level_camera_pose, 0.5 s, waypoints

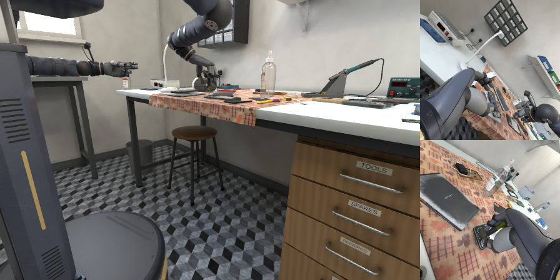R -8 38 985, 16 99 1, 99 -16 -2, 16, tips 15 31 124, 24 62 125, 6 63 125, -10 40 66, -22 39 60. L -383 -48 1109, 97 0 -24, -24 0 -97, 35, tips 15 -22 124, 24 -72 125, 6 -72 125, -10 -40 66, -22 -39 59. Base. Camera 856, 0 29 96, 100 0 0
R498510496516599501599484498016t500500500i500500500m500500500r500500500l500500500 L404488527597500476476500403035t500500500i500500500m500500500r500500500l500500500 B500500500

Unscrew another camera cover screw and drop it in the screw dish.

R498511496515599501599485499005t500506500i499496500m500494500r500500499l500500499 L404488528597500476476500403035l500500499
